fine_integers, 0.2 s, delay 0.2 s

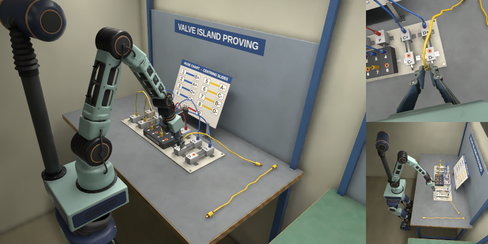R 484 61 136, 37 1 -93, 4 -100 0, 16. Base. Camera -270 -838 899, 57 67 -48, 77 -64 2
48359,6129,13632,-30809,-699,-5914,1562,0,0,0

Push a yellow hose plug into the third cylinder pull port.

50374,10622,13623,-30356,-416,-8055,0,0,4,0
